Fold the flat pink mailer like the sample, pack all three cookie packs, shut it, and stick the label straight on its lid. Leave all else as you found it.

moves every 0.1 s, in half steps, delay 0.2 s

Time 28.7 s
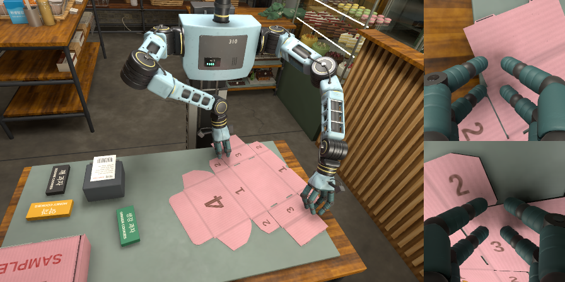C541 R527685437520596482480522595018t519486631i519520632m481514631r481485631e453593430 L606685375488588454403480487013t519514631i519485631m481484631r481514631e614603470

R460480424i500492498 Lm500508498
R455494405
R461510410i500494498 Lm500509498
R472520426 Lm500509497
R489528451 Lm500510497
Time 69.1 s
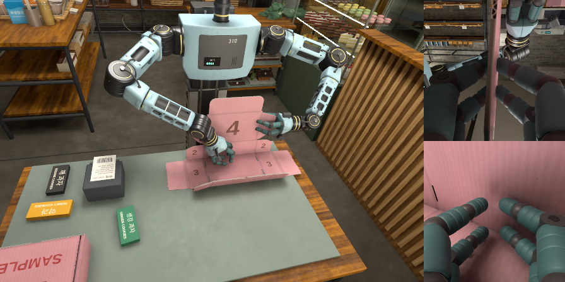C541 R531685429551585515417553483011t519486631i519513631m481514631r481486631e435605435 L560651447401500484516500401000t518507629i519495630m481494631r481506631e640608513

R457462490502500494500 L496516494500498492500t500477485i500537468m500540466
R429466480503500488500i500511501m500496499
R402480468501500484500i500492498m500493498
R382492463501500480500i500484497m500492498
R370498459501500478500i500484497
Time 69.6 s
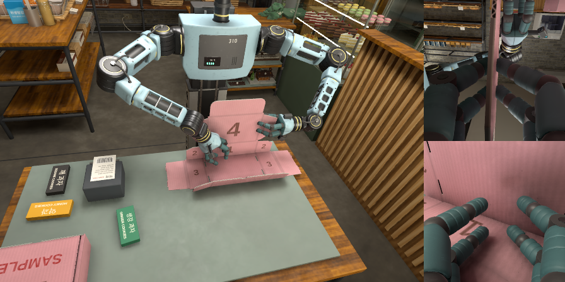C541 R523679428554582516419556484030t519486631i519532635m481521633r481486631e427604438 L560651445401502483517503401000t518507629i519495630m481494630r481506631e640608512

R366502460501500478500
R367504471501500478500
R373506485501500478500
R385506514503500480500
R397508542503500482500
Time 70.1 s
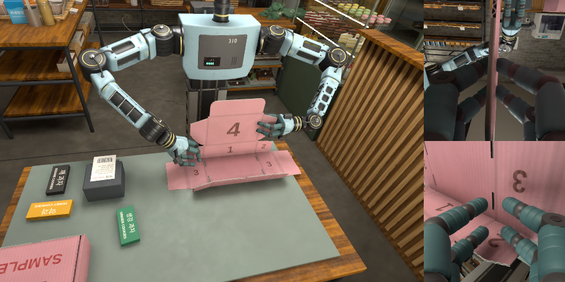C541 R496678421567573516429569484014t519486631i519516632m481515631r481486631e407606454 L560651445401502483517503401000t518507629i519495630m481494630r481506631e640608512

R418508574503500486500
R435506590503500490500
R457502584
R474500563
R488500535
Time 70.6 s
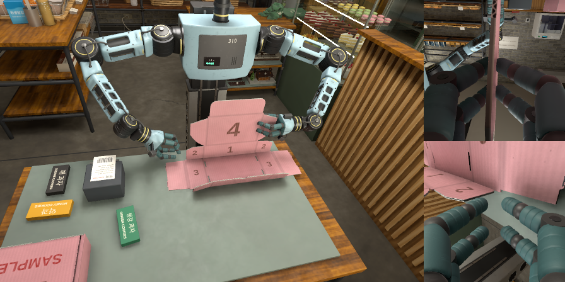C541 R477679433574565516437576486013t519486631i519515632m481515631r481486631e396603471 L560651445401502483517503401000t518507629i519495630m481494630r481506631e640608512

hold
hold
hold
hold
hold
hold
